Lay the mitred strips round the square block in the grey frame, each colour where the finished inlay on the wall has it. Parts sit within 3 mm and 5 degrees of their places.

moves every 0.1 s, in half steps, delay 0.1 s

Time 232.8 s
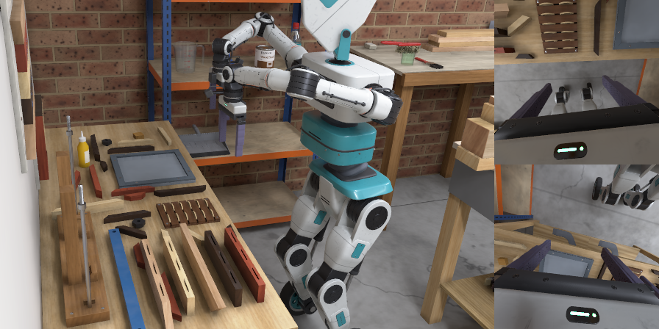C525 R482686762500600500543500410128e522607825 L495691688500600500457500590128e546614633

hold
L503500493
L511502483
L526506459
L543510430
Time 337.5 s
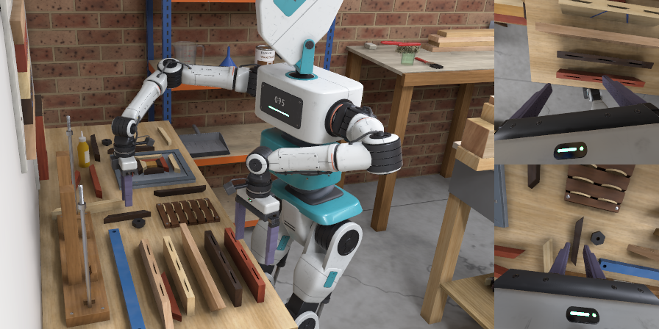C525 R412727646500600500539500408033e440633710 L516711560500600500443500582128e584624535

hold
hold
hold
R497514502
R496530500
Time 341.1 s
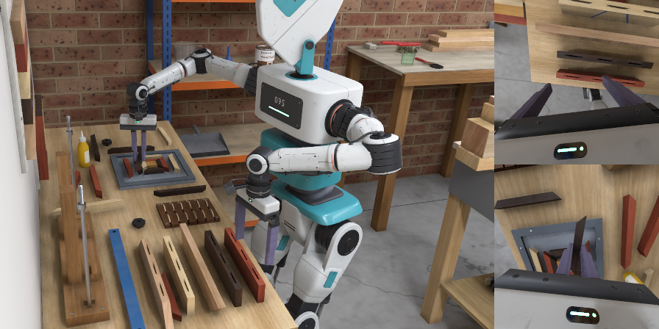C525 R410720722500600500400500508018e468637770 L516711560500600500443500582128e584624535

R498502597502574499500
R497502595502574499500
R497506595500574500500
R497508595501574502500
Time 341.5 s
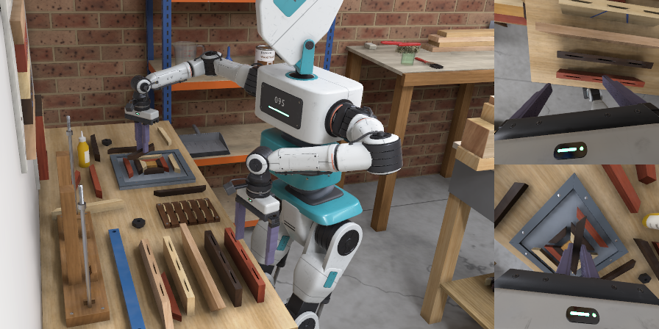C525 R409721741500600500416500555018e475639775 L516711560500600500443500582128e584624535

R498510592500570500500
R498510582502564499500e520514509
R498508556503544501500e513514506
R498504530501522502500e508502505
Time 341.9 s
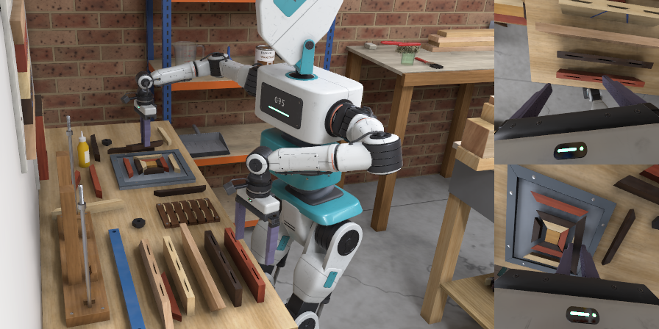C525 R409723762500600500460501592018e481642779 L516711560500600500443500582128e584624535

R499502513500510500500e500498500
R500500504
hold
hold
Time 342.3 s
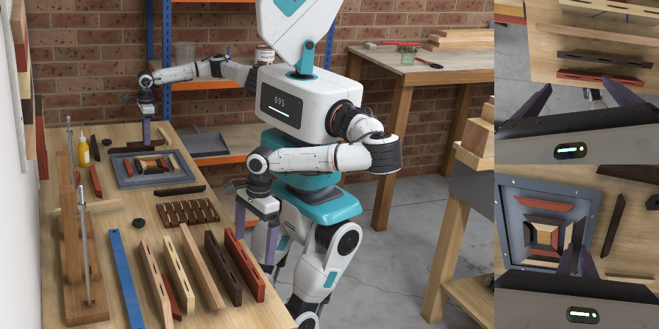C525 R409723765500600500467500594018e481642779 L516711560500600500443500582128e584624535

hold
R501518497
R501536497501500502500
R501542497
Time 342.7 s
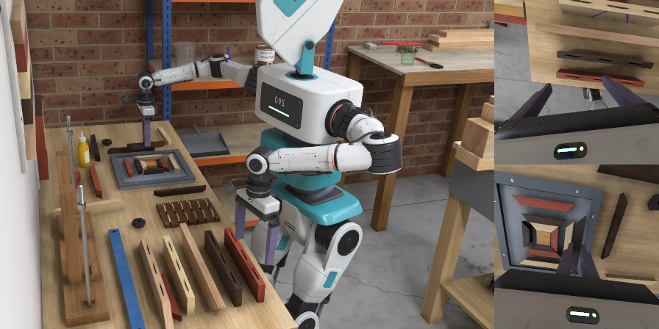C525 R409726765500600500466500594018e481642779 L516711560500600500443500582128e584624535

R502540496
R506528487
R508514476
R510506475
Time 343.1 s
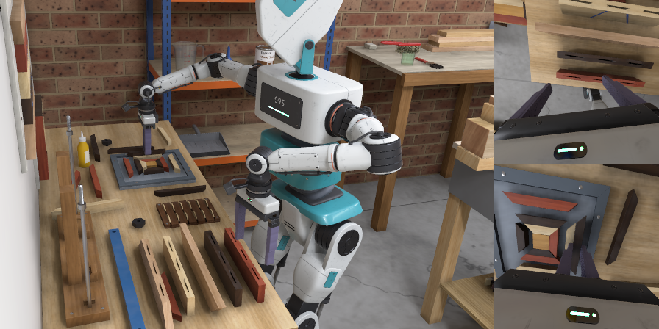C525 R410734762499600500466499594018e479641778 L516711560500600500443500582128e584624535

R507502478
R505500485
hold
R497498509
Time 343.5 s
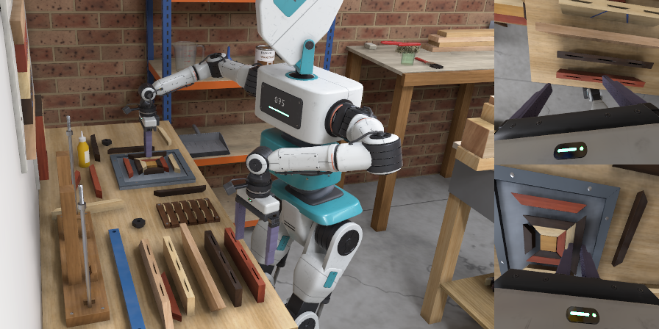C525 R411734759499600500466500594018e480641778 L516711560500600500443500582128e584624535

R491500523
R492508524
R495516518500500500516
R497514509
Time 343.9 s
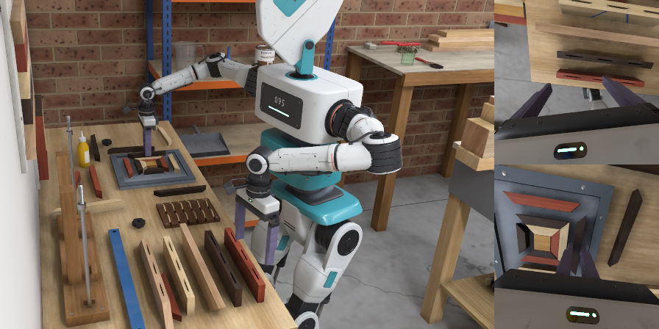C525 R410736763500600500466500594018e478641777 L516711560500600500443500582128e584624535

R498508501
hold
hold
hold
hold
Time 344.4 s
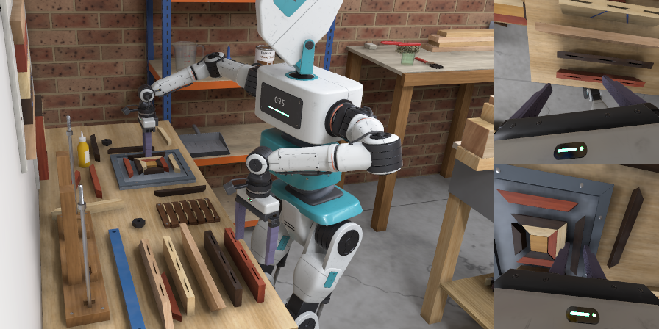C525 R410737763500600500466500594034e478641777 L516711560500600500443500582128e584624535

hold
R500488500
R502474499
R506456491
R515444479
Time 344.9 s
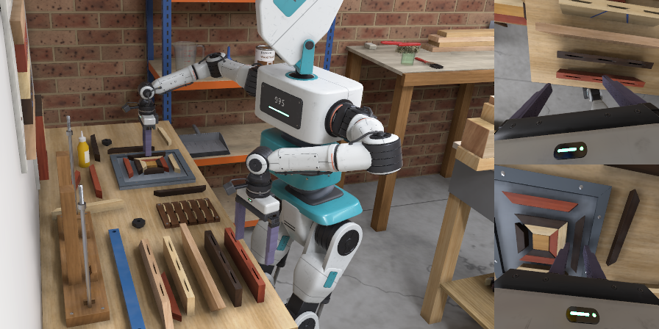C525 R410731762499600500466500594034e480641778 L516711560500600500443500582128e584624535

R532444450
R548452424
R558472410
R559490404
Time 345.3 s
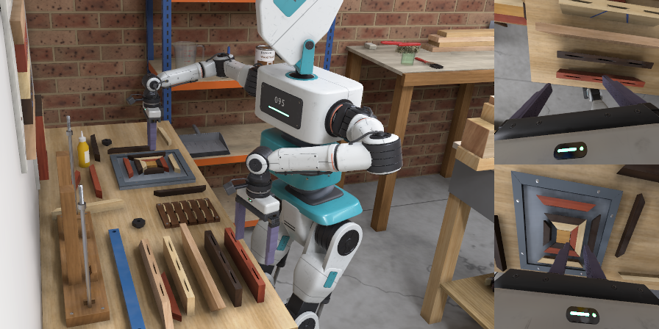C525 R418721750499600500466499594034e485642781 L516711560500600500443500582128e584624535

R560500401e496502498
R563502402e490504495
R563504402e479498490
R561508403e465490482
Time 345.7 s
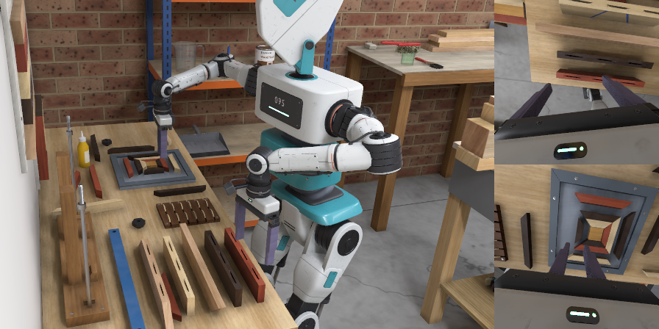C525 R433721726499600501466499594034e484642780 L516711560500600500443500582128e584624535

R560514401e453486476
R561520403e442486466
R561522406
R554520415
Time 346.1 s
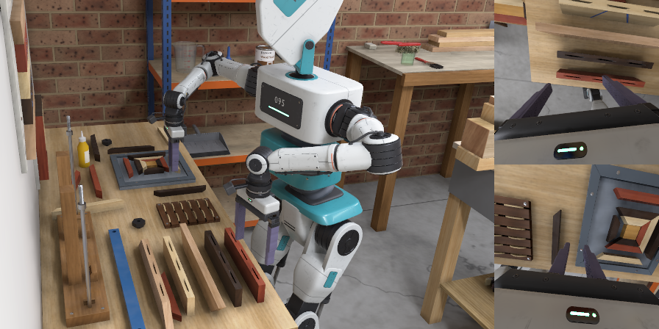C525 R445725707499600501466499594034e475639775 L516711560500600500443500582128e584624535

R538514442499500498500
R521510470
R508504487
R502500496
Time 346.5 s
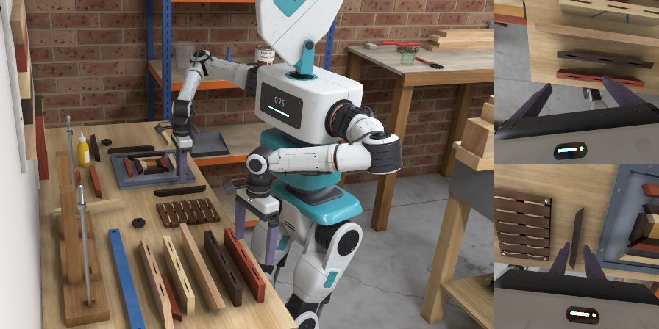C525 R452727696500600501466499594034e464637767 L516711560500600500443500582128e584624535

hold
hold
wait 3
R497500499
hold
